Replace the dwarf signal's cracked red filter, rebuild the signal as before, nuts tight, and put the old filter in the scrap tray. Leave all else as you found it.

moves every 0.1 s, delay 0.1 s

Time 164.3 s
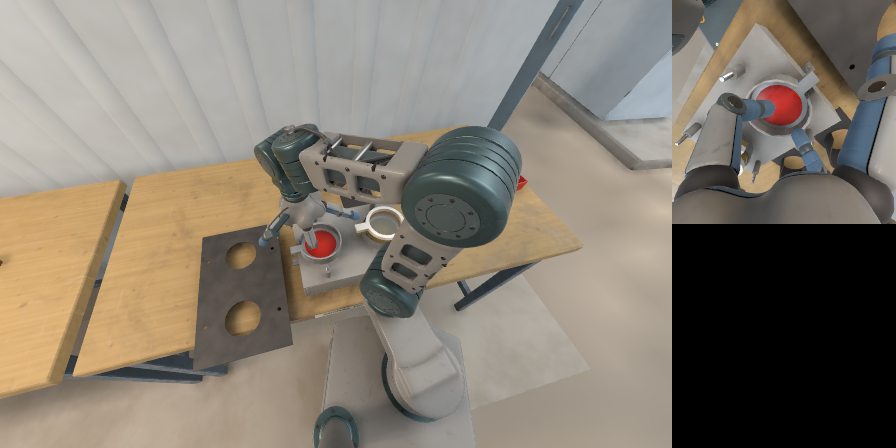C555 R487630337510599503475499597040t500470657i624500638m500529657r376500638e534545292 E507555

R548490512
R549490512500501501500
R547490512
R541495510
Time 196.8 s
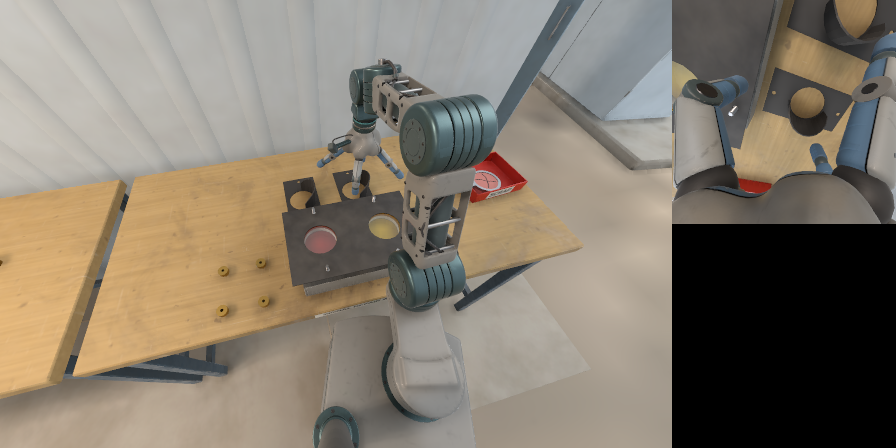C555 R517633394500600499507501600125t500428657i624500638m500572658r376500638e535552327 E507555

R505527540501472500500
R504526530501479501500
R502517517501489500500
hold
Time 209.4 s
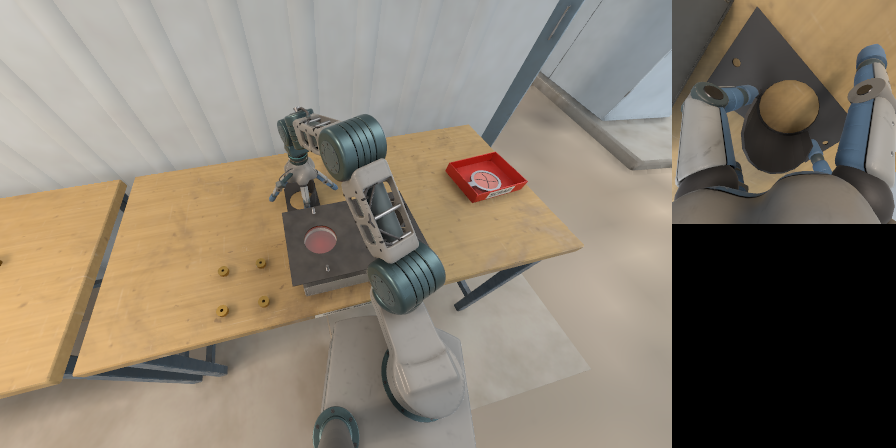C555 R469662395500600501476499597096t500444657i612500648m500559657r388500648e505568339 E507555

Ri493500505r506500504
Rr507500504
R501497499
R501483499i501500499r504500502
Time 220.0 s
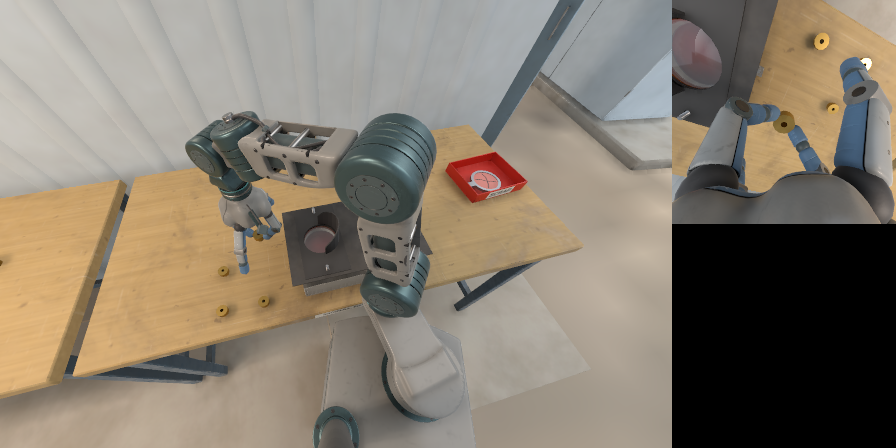C555 R450623333499600500401499514023t500479656i598500655m500521656r399500654e515547301 E507555

R528471514
R537484519500498499500
R544494522500498500500
R547499523500498500500
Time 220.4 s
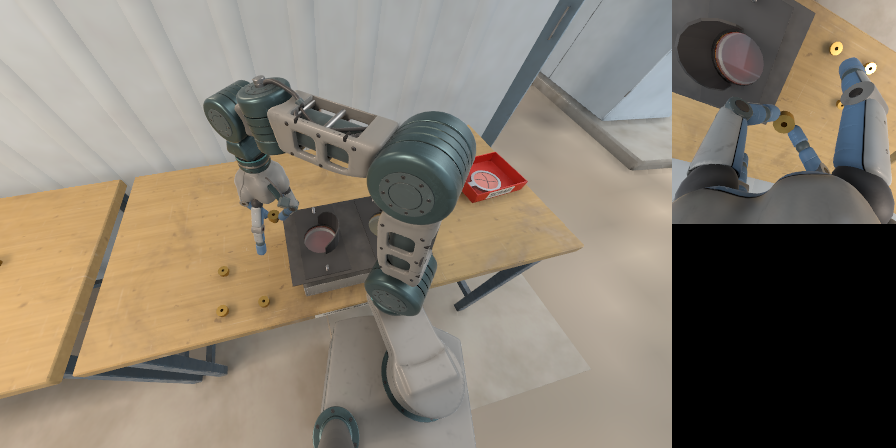C555 R465615340500600500401500512023t500479656i597500656m500521656r403500656e526545301 E507555

R548499524500498500500
R548499524500498499500
R548500524500498499500
R548500524500498499500
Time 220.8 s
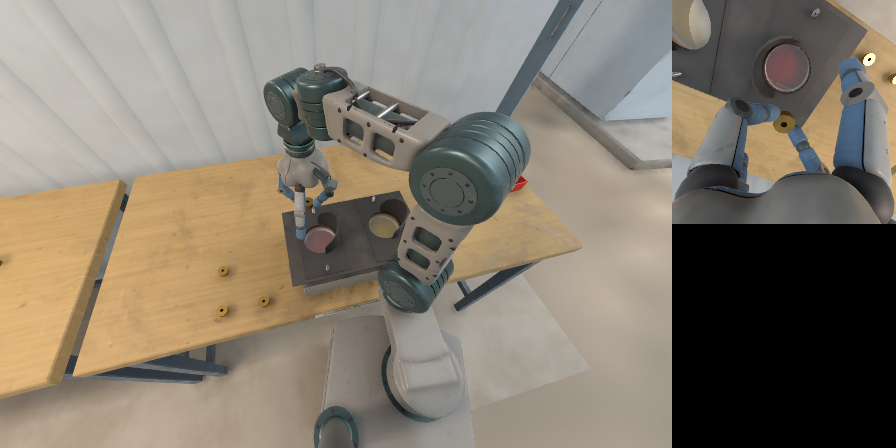C555 R483615349500600500400500509023t500479656i597500656m500521656r403500656e534545300 E507555

R548500524500498500500
R547502523500498500500
R547505523500498499500
R545511523500498499500
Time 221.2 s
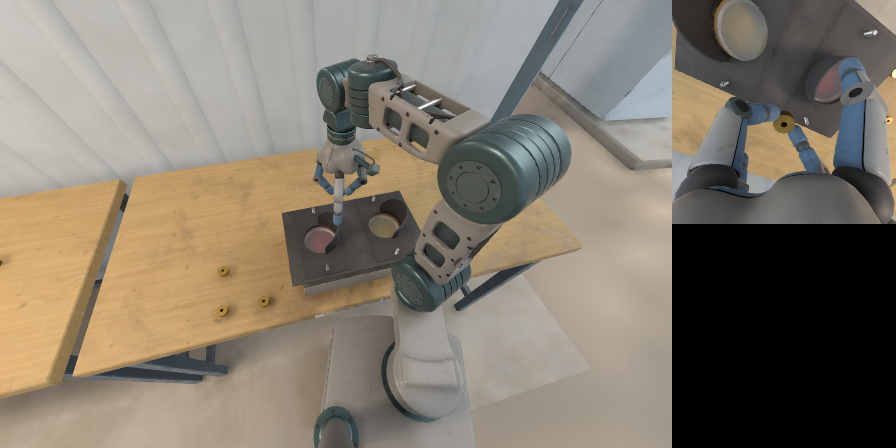C555 R506616361500600499400500505023t500479656i597500656m500521656r403500656e545545300 E507555

R544516522501498500500
R544520521501498500500
R541521520
R527521514500499499500
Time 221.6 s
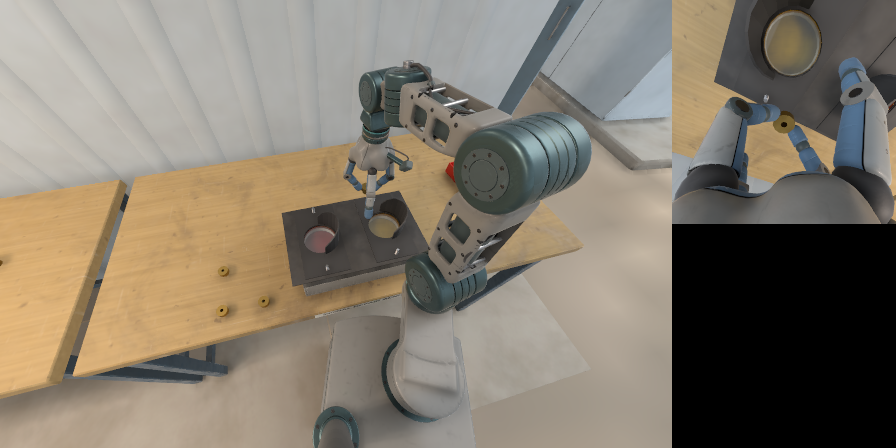C555 R524624370500600500400500502023t500479656i597500656m500521656r403500656e550545304 E507555

R513518507
R503510502
R501503500
hold
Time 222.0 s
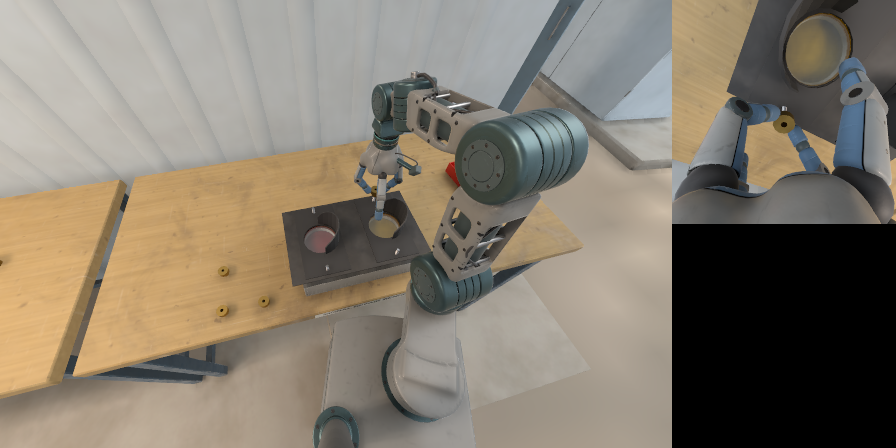C555 R528630372500600500400500501023t500479656i597500656m500521656r403500656e551546306 E507555

hold
R499500500
R499501499
R499503499
R499504499
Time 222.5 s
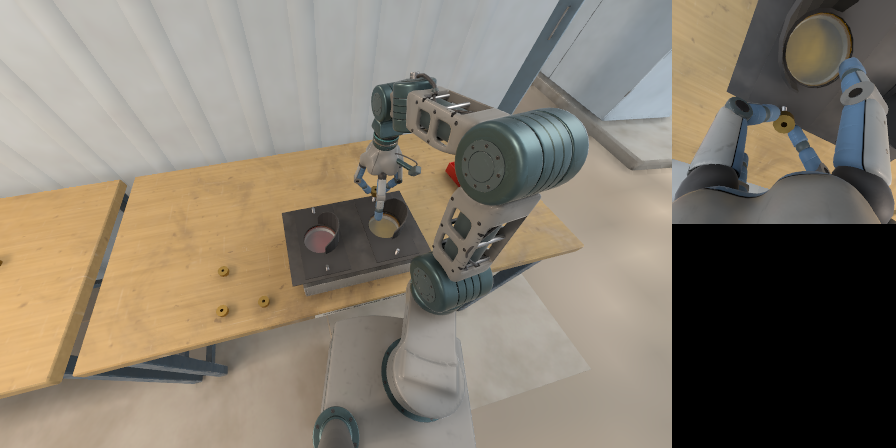C555 R527630371500600500400500502023t500479656i597500656m500521656r403500656e550546306 E507555

R499505500
R500505500
R500505500
R500505500
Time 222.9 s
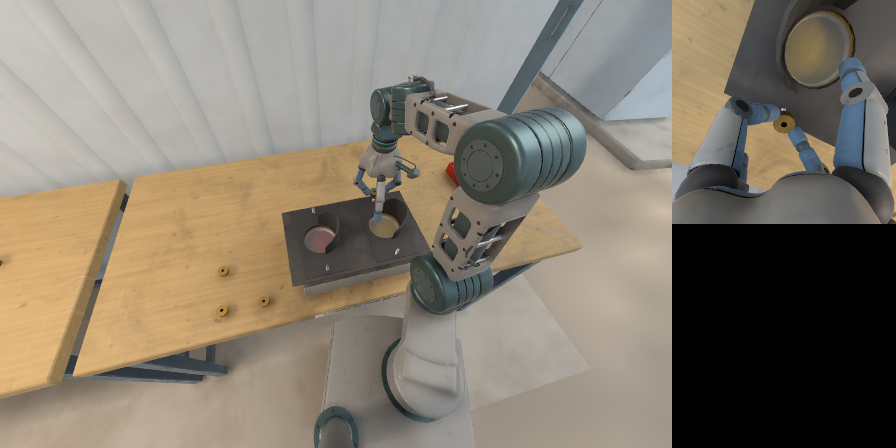C555 R527632371500600500400500502023t500479656i597500656m500521656r403500656e550546307 E507555

R500505500
R500505500
R500505500
R500505500
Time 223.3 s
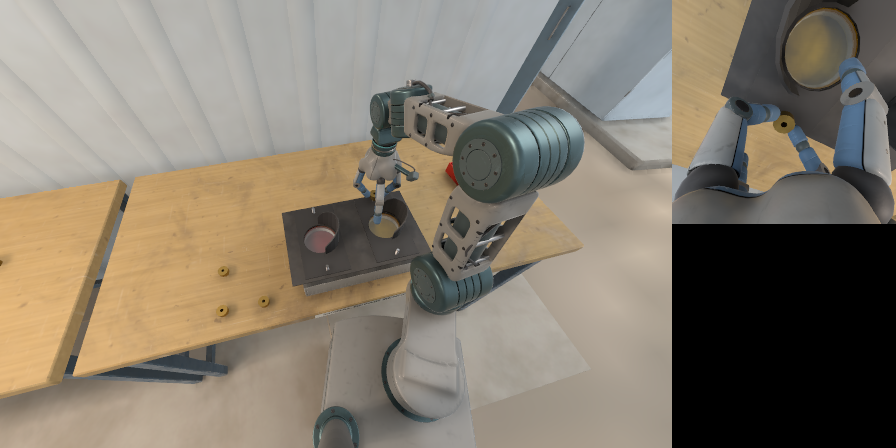C555 R527634371500600500400500502023t500479656i597500656m500521656r403500656e550546307 E507555

R500505500
hold
R500500500
hold
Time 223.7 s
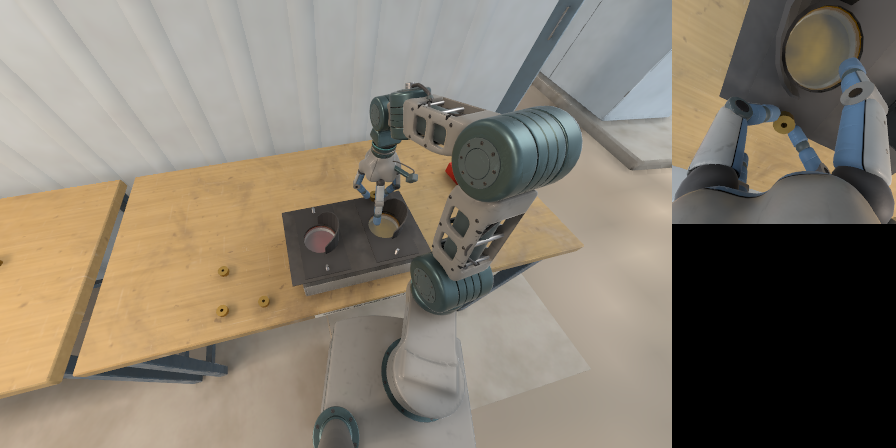C555 R527635372500600500400500502022t500480656i597500656m500521656r403500656e550546308 E507555

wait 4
Rt500507497m500489495
Rt500502499m500497499
Rt500499500m500501500
R500501500t500497500m500503500
Rt500495500i502500499m500505500r498500499
R497501498t500487500i514500492m500512500r487500493
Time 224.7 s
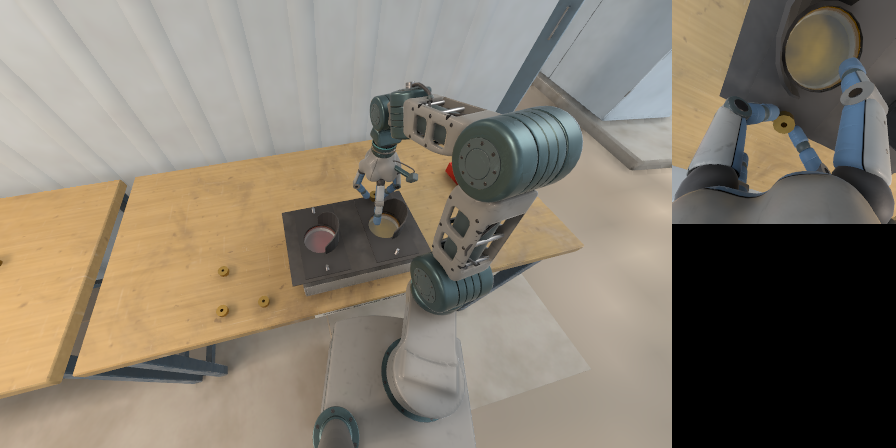C555 R527635371500600500400500502027t500477656i597500656m500523657r403500656e550546307 E507555

R484500491t500489501i518500489r485500492
R471500484i518500488m500508501r485500491
R468500487t500498501i514500490m500503501r486500490
R472500497i510500492r488500490
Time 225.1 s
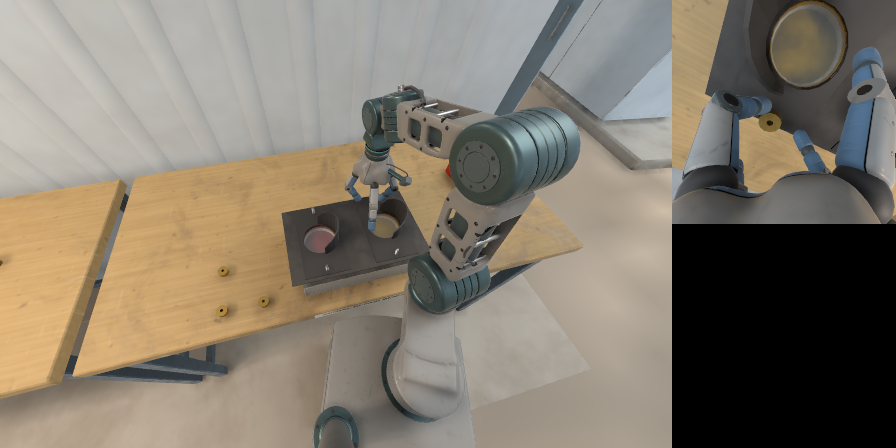C555 R521635368501600500400501502052t500462658i613500647m500534657r389500649e548546306 E507555

R482500511500499501500t500505499i507500494r490500492
R493500520t500504499
R508500525
R520501525i501500499
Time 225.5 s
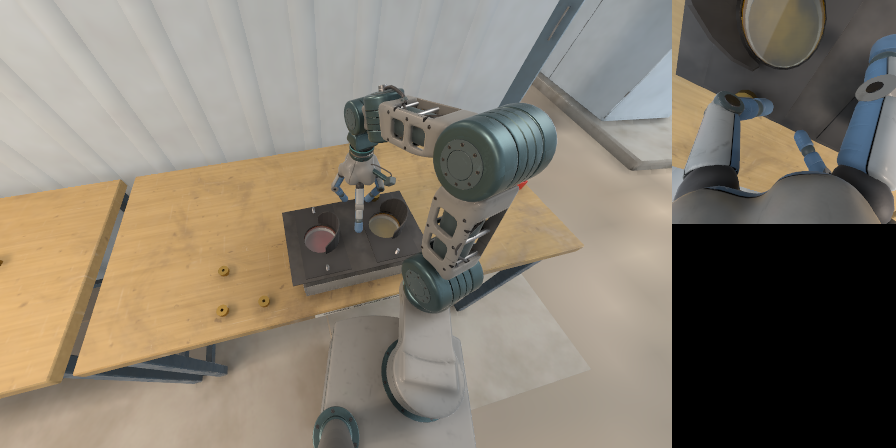C555 R514635371500600500400500501045t500471656i623500639m500535658r376500639e544547311 E507555

R528501516t500493503
R529501504t500489504
R521501489500501500500t500488504
R508501480t500492502
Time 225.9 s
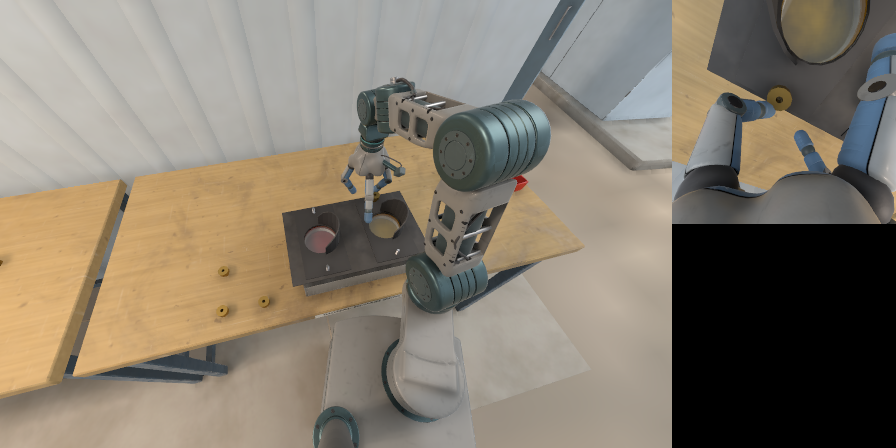C555 R523635376500600500400500501049t500467658i624500638m500534658r376500638e547547311 E507555

R492500477t500499500
R482500479t500502499
R477500487t500505499
R475500497t500507498
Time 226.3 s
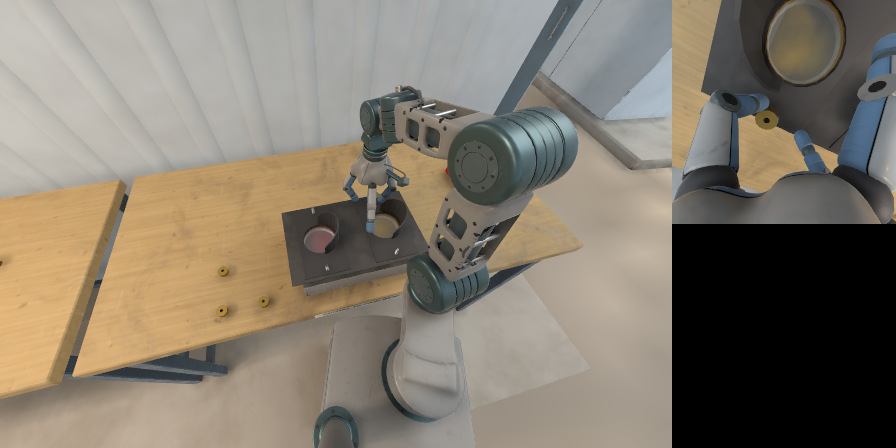C555 R519636367500600500400500502056t500460659i624500638m500534658r376500638e547546305 E507555

R482500510t500508498
R493500521t500506498
R508500526
R519500525
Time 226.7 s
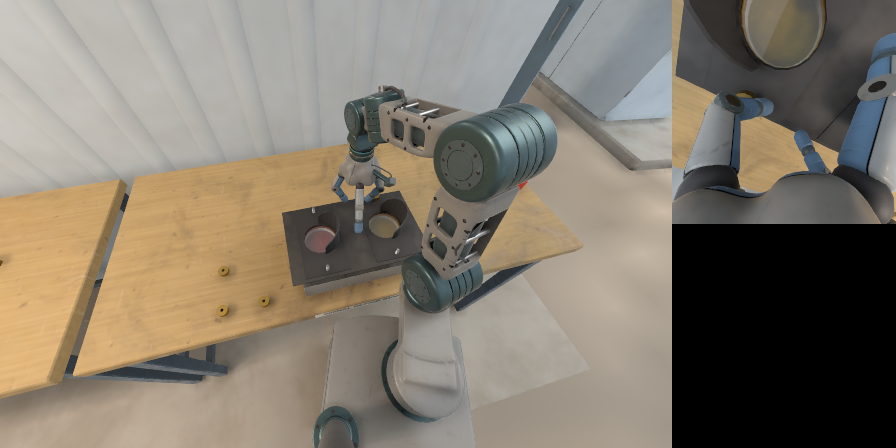C555 R514635371500600500400500502044t500471656i624500638m500534658r376500638e544547311 E507555

R527501516t500494502
R529501504t500490503
R521501489t500488504
R508501480t500490503
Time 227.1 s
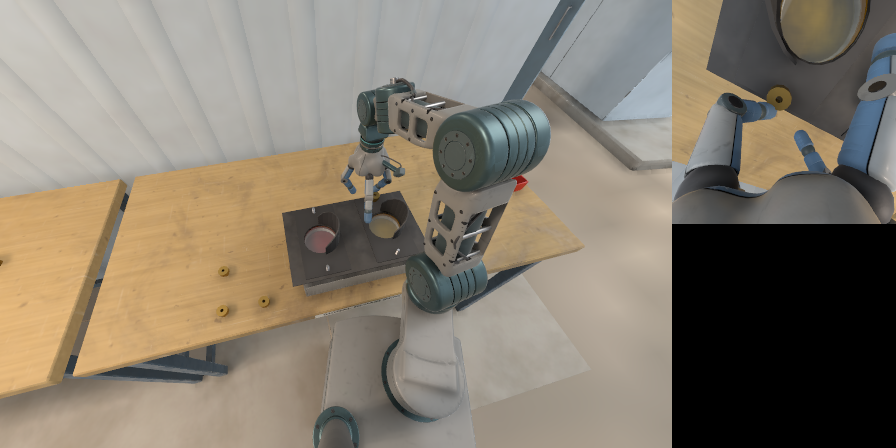C555 R523636376500600500400500502047t500469656i624500638m500534658r376500638e547547311 E507555

R492500477t500496501
R482500479t500501500
R477500487t500504499
R475500497t500507498
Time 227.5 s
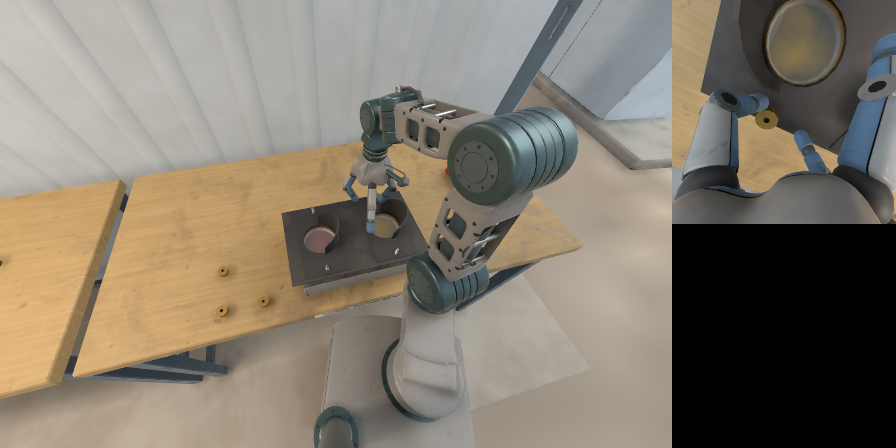C555 R521636368500600500400500502056t500459659i624500638m500534658r376500638e548546306 E507555

R482500511t500508498
R493500521t500506498
R508500525t500503499
R520500524
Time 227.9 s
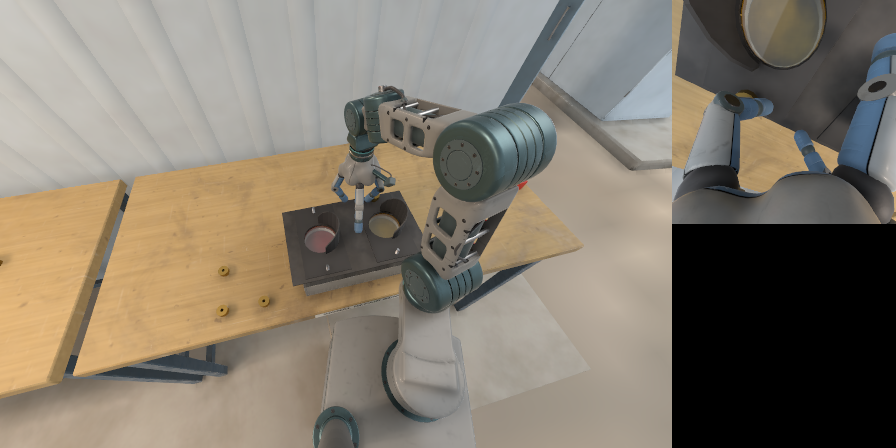C555 R514635371500600500400500502045t500471655i624500638m500534658r376500638e544547311 E507555

R527501516t500494503
R529502505t500490504
R521502490t500487505
R509501480t500489503
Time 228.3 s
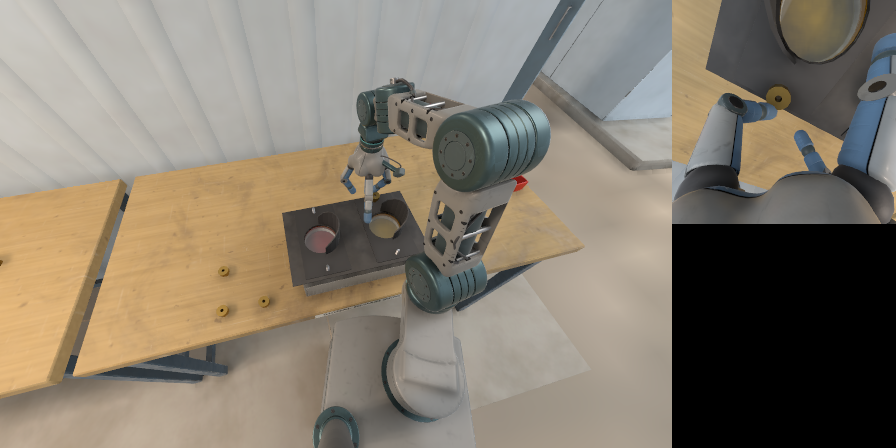C555 R523636376500600500400500501047t500469657i624500638m500534658r376500638e547547311 E507555

R492500476t500495501
R481500477t500501500
R475500485t500504499
R473500496t500507498
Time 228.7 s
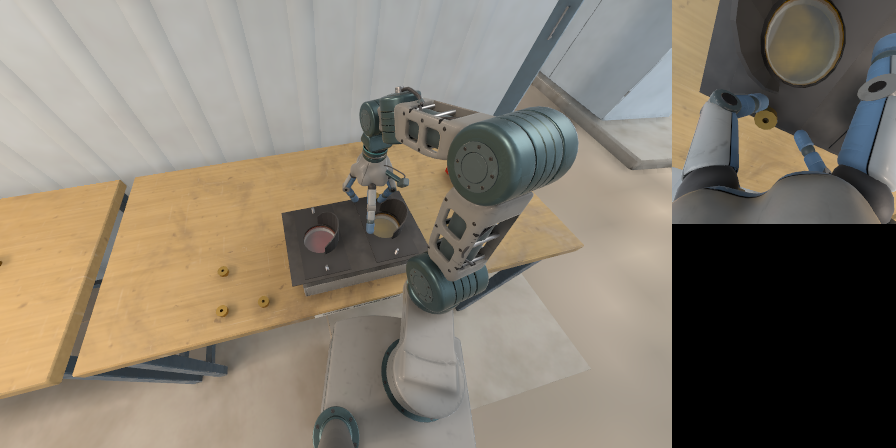C555 R520636367500600500400500502057t500459659i624500638m500534658r376500638e548546305 E507555

R482500512t500505498
R496500522t500502499
R511500526
R523500526t500497501
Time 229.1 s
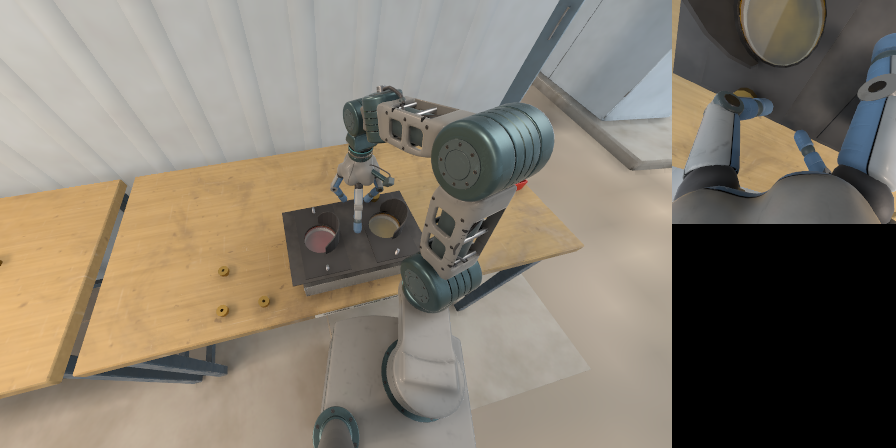C555 R513636372500600500400500502046t500470656i624500638m500534658r376500638e543547312 E507555

R530501517t500493503
R531502503t500490503
R520501488t500491503
R508500481t500498500
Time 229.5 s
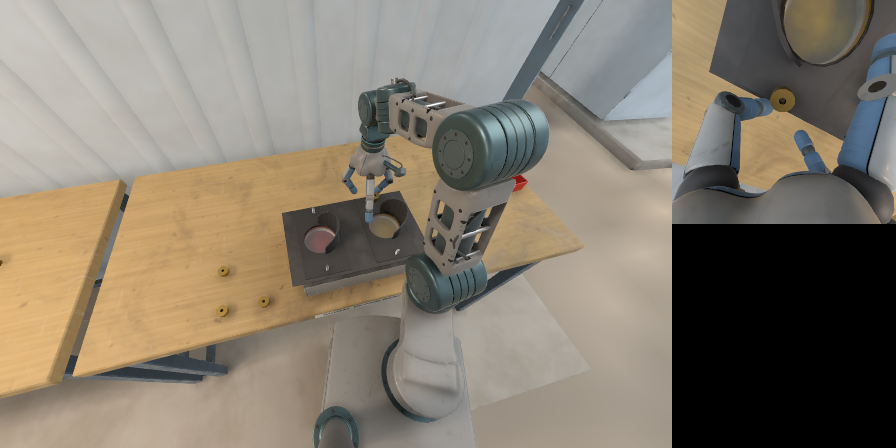C555 R524636376500600500400500502051t500465658i624500638m500534658r376500638e547547311 E507555

R506500485t500501500
R509500494t500503499
R508500500
R503500500
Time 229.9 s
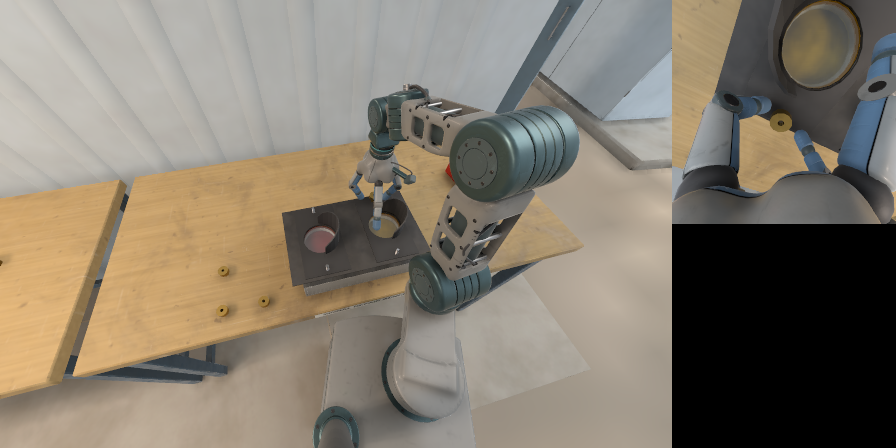C555 R527636371500600500400500502051t500465658i624500638m500534658r376500638e550546307 E507555

hold
hold
R500489500
R500478500
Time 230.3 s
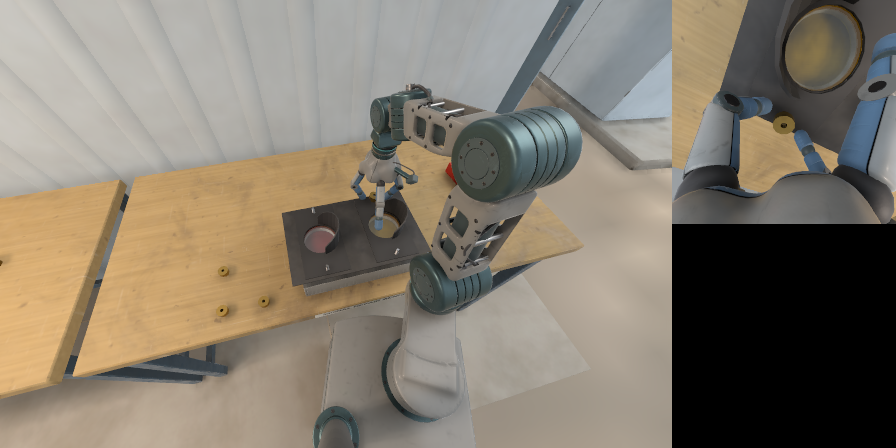C555 R527636371500600500400500502050t500465658i624500638m500534658r376500638e550546307 E507555

R500469500
R500468500
R500479501
R500492501
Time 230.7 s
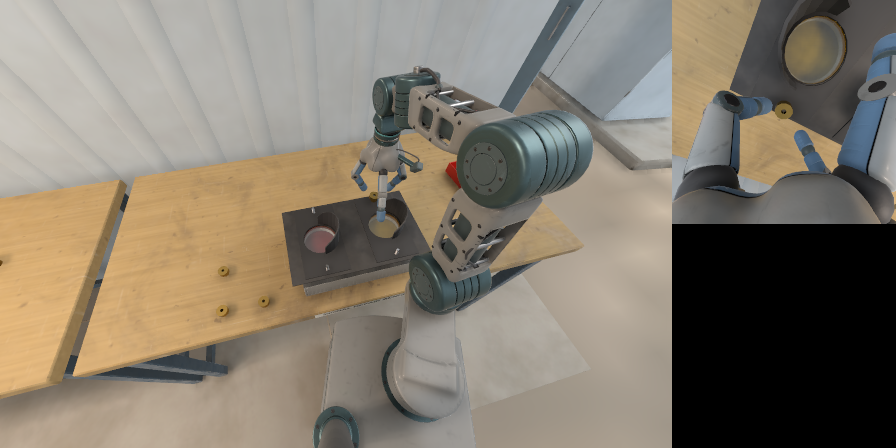C555 R527623371500600500400500502050t500465658i624500638m500534658r376500638e551545304 E507555

hold
hold
R499500499
R493499500500499500500
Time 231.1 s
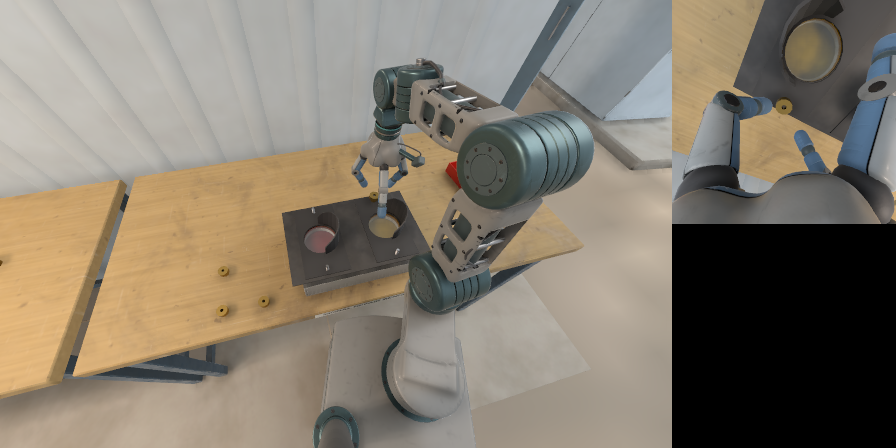C555 R527622371500600500400500502050t500465658i624500638m500534658r376500638e550545304 E507555

R476498501500496500500
R450497499500492500500e485502513
R424496493500489500500e475504517
R402496482500486500500e462506518
